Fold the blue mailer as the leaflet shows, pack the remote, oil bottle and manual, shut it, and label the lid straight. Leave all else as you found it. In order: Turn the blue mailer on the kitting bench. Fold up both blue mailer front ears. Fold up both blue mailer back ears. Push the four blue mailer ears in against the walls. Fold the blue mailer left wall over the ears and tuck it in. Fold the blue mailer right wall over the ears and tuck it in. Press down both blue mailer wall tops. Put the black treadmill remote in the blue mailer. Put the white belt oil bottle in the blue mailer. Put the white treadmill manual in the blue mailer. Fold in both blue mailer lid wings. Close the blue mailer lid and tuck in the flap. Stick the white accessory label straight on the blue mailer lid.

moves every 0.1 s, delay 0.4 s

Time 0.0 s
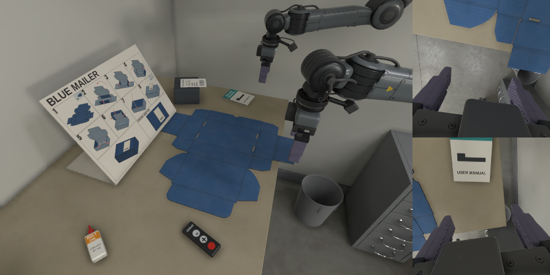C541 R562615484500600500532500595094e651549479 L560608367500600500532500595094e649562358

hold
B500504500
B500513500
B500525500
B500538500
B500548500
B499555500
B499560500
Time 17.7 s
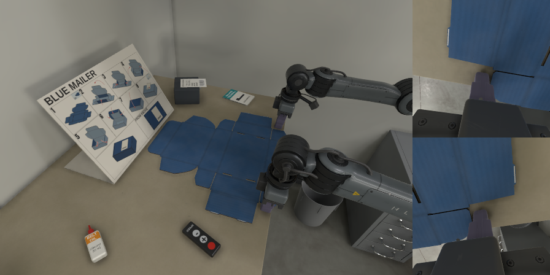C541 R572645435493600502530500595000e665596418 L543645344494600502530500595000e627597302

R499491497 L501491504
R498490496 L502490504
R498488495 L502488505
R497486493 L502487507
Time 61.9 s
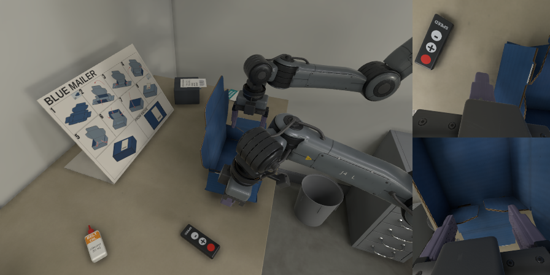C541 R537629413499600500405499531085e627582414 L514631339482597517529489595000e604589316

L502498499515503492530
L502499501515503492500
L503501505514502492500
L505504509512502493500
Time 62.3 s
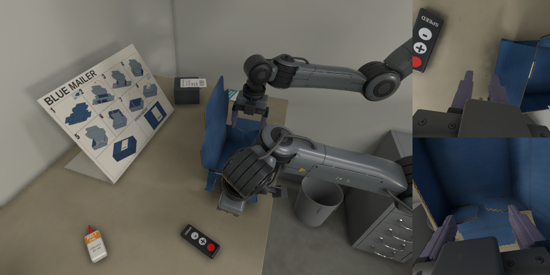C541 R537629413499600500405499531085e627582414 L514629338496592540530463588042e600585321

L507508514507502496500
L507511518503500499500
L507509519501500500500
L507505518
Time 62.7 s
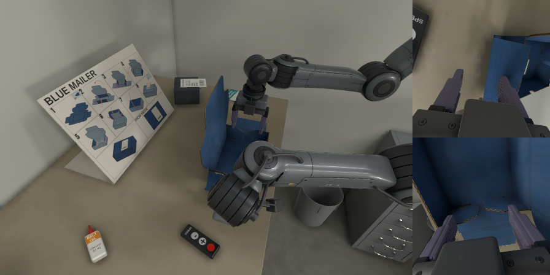C541 R537629413499600500405499531085e627582414 L515630341508581559528442576058e594581325

L506501516500500500500
L506499516
L506497515499500500500
L506495514497500500500
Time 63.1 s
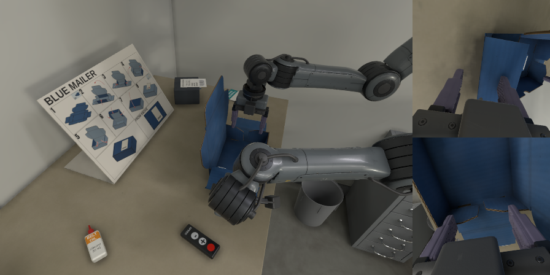C541 R537629413499600500405499531085e627582414 L518633349509579561528439574058e596580330

L505495514494499501500e506503501
L505495515491499503500e505503499
L506497515488499504500
L506499514487499504500
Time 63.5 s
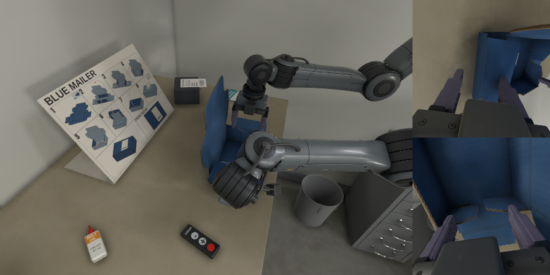C541 R537629413499600500405499531085e627582414 L520631356509580560528440575058e599580333

L504499509491499502500
hold
hold
hold
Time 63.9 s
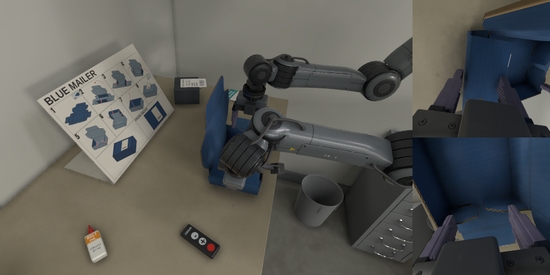C541 R537629413499600500405499531085e627581414 L522629363503590544529457586058e602582332

R504508499500500499487 L501501500500500500476
hold
hold
hold
hold
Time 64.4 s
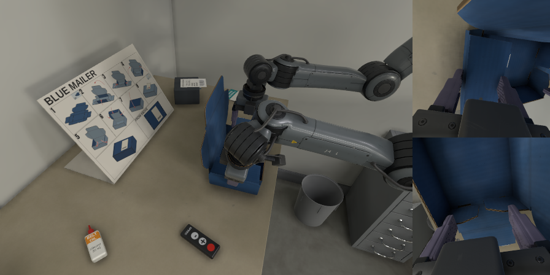C541 R537629413499600500405500531085e627581414 L522629363503590543529458586058e602582331

hold
hold
hold
R503506499 L502502500496500501500
R502508499 L502507500489499502500
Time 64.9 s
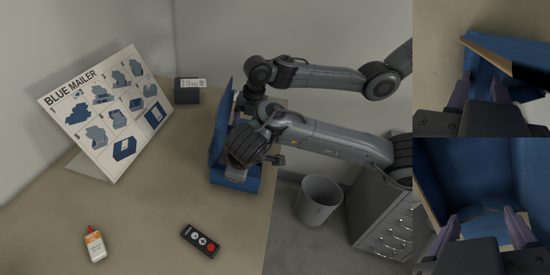C541 R537629413500600500405500531072e627581414 L522629363503590543529458586034e602582331

L502512500485499503500
R503508500 L501516500484499502500
L501518498485499502500
L501518498487499503500
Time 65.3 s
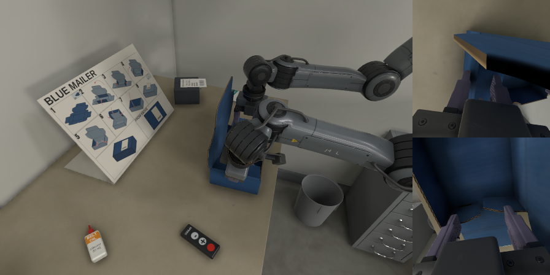C541 R537630413500600500405500531072e627581414 L522630363501593536529466589034e602583330

L501518499489499503500
L501518499491499503500
L501514499493499502500
L501507499496500501500
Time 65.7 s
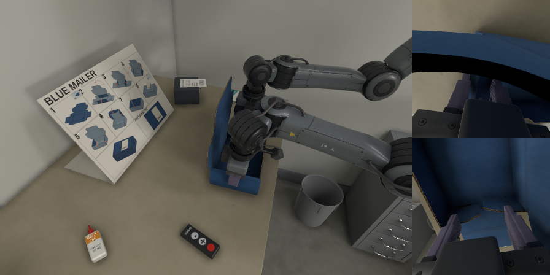C541 R537630413500600500405500531072e627581414 L522637363497599514528488595034e600583328

hold
hold
L500501497500500500466
L500501496
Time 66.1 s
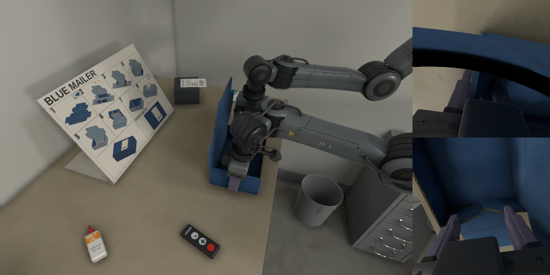C541 R537630413500600500405500531072e627581414 L522643363494600504527498596034e600582330

L499500495499500500500
L499500494
L499500493
L499500493499500501500
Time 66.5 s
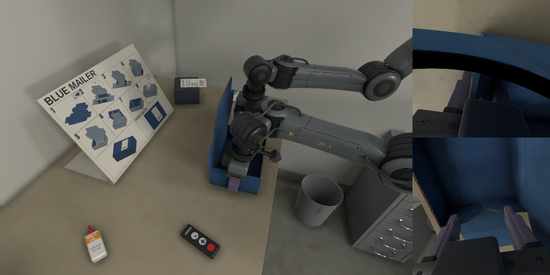C541 R537630413500600500405500531072e627581414 L522643363494600504528498596034e600582330

hold
L500500497499500500500
hold
hold
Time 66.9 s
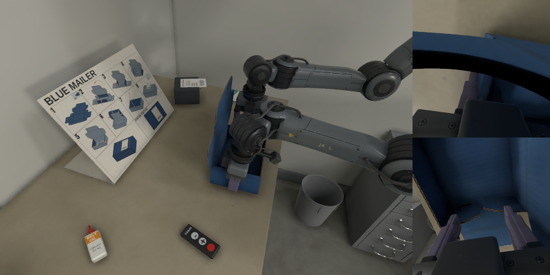C541 R537630413500600500405500531072e627581414 L522643361493600503528499596015e600582329

hold
hold
hold
L500499498501500499515
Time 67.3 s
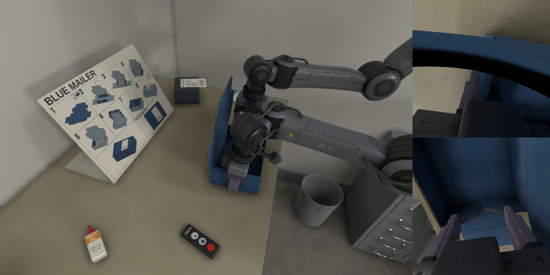C541 R537630413500600500405500531072e627581414 L522643361493600501527501596013e600582329

hold
hold
hold
hold
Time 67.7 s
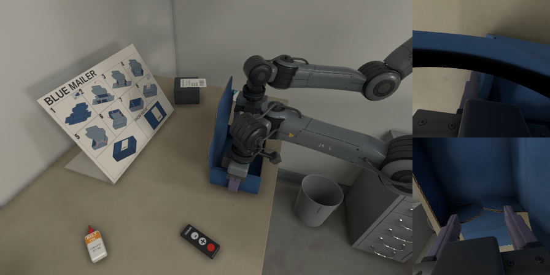C541 R537630413500600500405500531072e627581414 L522643361493600501527501596013e600582329

hold
L500499499500500500500
L500494499
L500488499e494502488
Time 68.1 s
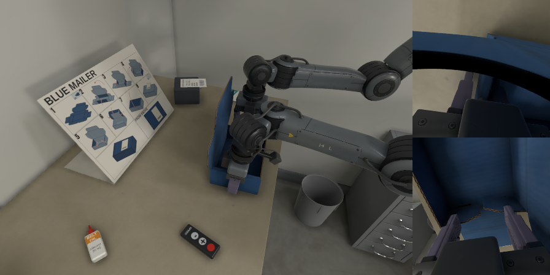C541 R537630413500600500405500531072e627581414 L521643361494600502527500596028e599582329

L500485499e493504483
L501484498e493503483
L501484499e492500485
L501486499
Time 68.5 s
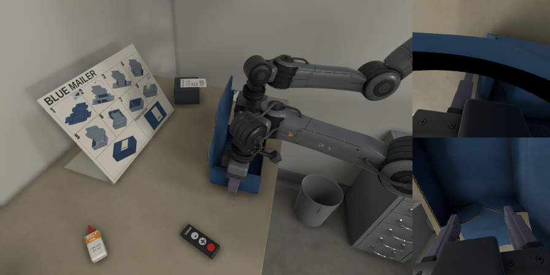C541 R537629413500600500405500531072e627581414 L521640361493600502527500596028e598583326

L501491499
L500497498
hold
hold
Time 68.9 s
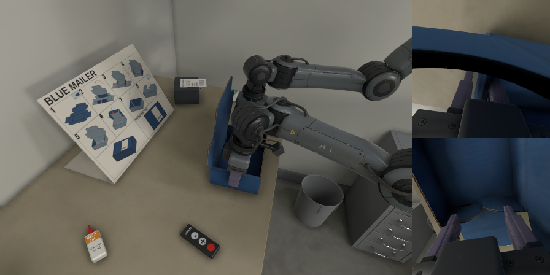C541 R537630413500600500405500531072e627581414 L522633361493600502527500596028e595583320

L500500499500500500472
hold
hold
L500501498
